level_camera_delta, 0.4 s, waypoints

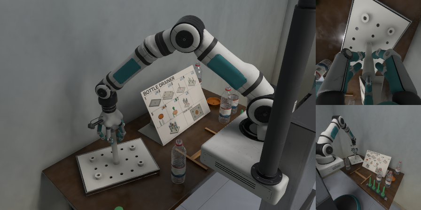R -215 822 1006, 1 100 0, 13 0 99, 38, tips 0 -27 146, 26 -9 146, 16 22 146, -16 23 146, -26 -8 147. Base. Camera 997, -1 54 84, 100 2 0

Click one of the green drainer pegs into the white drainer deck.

R502435500500501500498t500500500i499500500m500500500r501498500l501500499 B500500500
